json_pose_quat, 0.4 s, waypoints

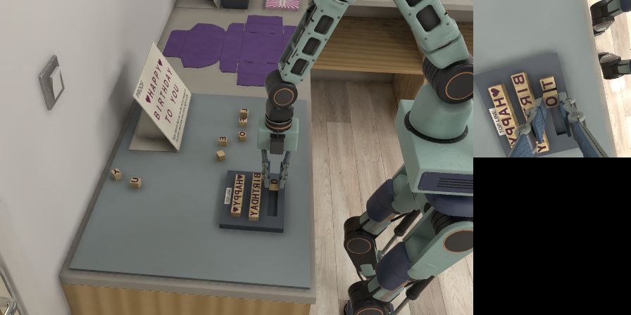R 414 68 875, -1 0 -100, -100 1 1, 23. Base. Camera 437 1048 1793, 6 -75 -65, -100 -8 1
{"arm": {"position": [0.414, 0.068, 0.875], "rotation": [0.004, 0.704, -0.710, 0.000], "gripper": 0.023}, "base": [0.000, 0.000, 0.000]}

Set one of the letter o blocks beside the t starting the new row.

{"arm": {"position": [0.414, 0.066, 0.859], "rotation": [0.004, 0.706, -0.708, 0.000], "gripper": 0.014}, "base": [0.000, -0.001, 0.000]}
